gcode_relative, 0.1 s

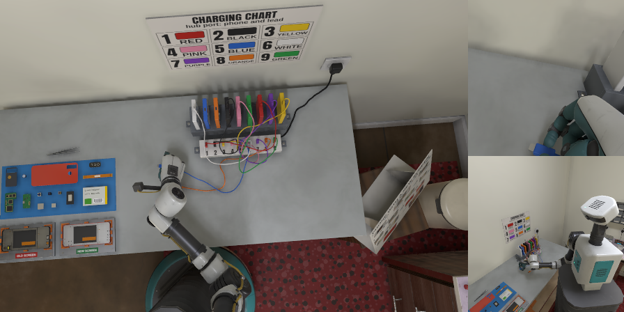R 472 -365 859, 34 19 -92, 55 -84 3, 2, tips 18 34 106, 18 58 108, 7 45 62, -10 42 56, -22 42 51. Base. Camera 165 -430 2091, 13 -11 -99, -70 -71 -1

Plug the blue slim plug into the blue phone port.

G91 G1 X-11.2 Y-7.0 Z14.9 A-1.7 B2.9 C-0.1 S0.5
M100 (thumb) -0.1 1.0 0.0
